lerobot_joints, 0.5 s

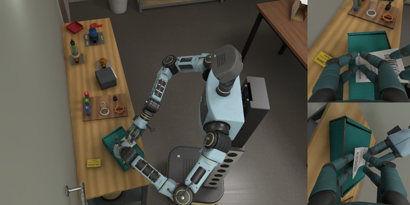R joints 57 26 -85 105 32 -42 36, 475 106 112, 45 65 -61, 35 50 79, 19, tips 19 -18 131, 19 17 131, -19 18 131, -19 -19 132. L joints 30 48 -38 101 69 -56 69, 548 163 102, 42 -52 -74, -78 -63 0, 3, tips 19 10 131, 19 -10 131, -19 -7 130, -19 8 130. Torso joints 719. Base. Camera 350 804 1470, 1 -58 -82, -99 -9 5
{"right_j1.pos": 57.3, "right_j2.pos": 25.5, "right_j3.pos": -84.7, "right_j4.pos": 104.8, "right_j5.pos": 31.8, "right_j6.pos": -42.2, "right_j7.pos": 35.8, "right_grip.pos": 17, "right_thumb_x.pos": 18.6, "right_thumb_y.pos": -18.0, "right_thumb_z.pos": 130.7, "right_index_x.pos": 18.6, "right_index_y.pos": 17.4, "right_index_z.pos": 130.8, "right_middle_x.pos": -18.6, "right_middle_y.pos": 17.9, "right_middle_z.pos": 131.1, "right_ring_x.pos": -18.6, "right_ring_y.pos": -19.3, "right_ring_z.pos": 131.8, "left_j1.pos": 30.2, "left_j2.pos": 47.6, "left_j3.pos": -38.4, "left_j4.pos": 101.0, "left_j5.pos": 68.7, "left_j6.pos": -56.3, "left_j7.pos": 69.3, "left_grip.pos": 3, "left_thumb_x.pos": 18.8, "left_thumb_y.pos": 9.5, "left_thumb_z.pos": 130.9, "left_index_x.pos": 18.6, "left_index_y.pos": -9.6, "left_index_z.pos": 130.8, "left_middle_x.pos": -18.6, "left_middle_y.pos": -7.3, "left_middle_z.pos": 130.0, "left_ring_x.pos": -18.6, "left_ring_y.pos": 8.3, "left_ring_z.pos": 130.5, "t1.pos": 719.5, "forward.pos": 0.0, "left.pos": 0.0, "turn_left.pos": 0.0}

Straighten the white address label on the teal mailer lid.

{"right_j1.pos": 54.0, "right_j2.pos": 22.6, "right_j3.pos": -82.9, "right_j4.pos": 104.6, "right_j5.pos": 22.8, "right_j6.pos": -48.5, "right_j7.pos": 44.3, "right_grip.pos": 18, "right_thumb_x.pos": 18.6, "right_thumb_y.pos": -18.2, "right_thumb_z.pos": 130.8, "right_index_x.pos": 18.6, "right_index_y.pos": 17.9, "right_index_z.pos": 131.0, "right_middle_x.pos": -18.6, "right_middle_y.pos": 18.4, "right_middle_z.pos": 131.0, "right_ring_x.pos": -18.6, "right_ring_y.pos": -18.4, "right_ring_z.pos": 130.8, "left_j1.pos": 30.1, "left_j2.pos": 47.2, "left_j3.pos": -38.6, "left_j4.pos": 99.9, "left_j5.pos": 68.9, "left_j6.pos": -56.0, "left_j7.pos": 68.4, "left_grip.pos": 3, "left_thumb_x.pos": 18.8, "left_thumb_y.pos": 9.6, "left_thumb_z.pos": 130.9, "left_index_x.pos": 18.6, "left_index_y.pos": -9.6, "left_index_z.pos": 130.7, "left_middle_x.pos": -18.6, "left_middle_y.pos": -21.6, "left_middle_z.pos": 135.1, "left_ring_x.pos": -18.6, "left_ring_y.pos": 9.1, "left_ring_z.pos": 131.5, "t1.pos": 718.7, "forward.pos": 0.1, "left.pos": 0.0, "turn_left.pos": 0.0}
